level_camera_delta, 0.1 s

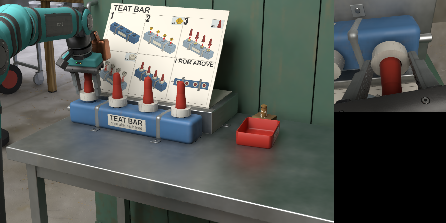R -246 478 1599, 8 97 22, -94 0 33, 55. Camera 583, 0 32 95, 100 1 0

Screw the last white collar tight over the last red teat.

R499500502501558500489
